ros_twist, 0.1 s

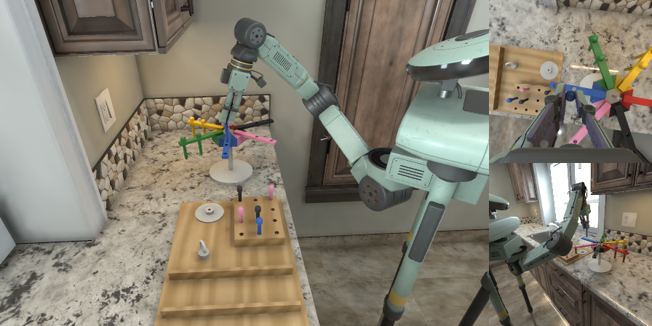R 689 152 291, 21 22 -95, 69 -73 -1, 16. Base. Camera 146 832 654, 49 -70 -52, -82 -57 -2

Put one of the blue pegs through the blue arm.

twist: {linear: {x: 0.013, y: -0.007, z: -0.024}, angular: {x: 0.00, y: 0.00, z: 0.00}}
gripper: {position: 0.012}
cmd_vel: {linear: {x: 0.000, y: 0.000}, angular: {z: 0.00}}
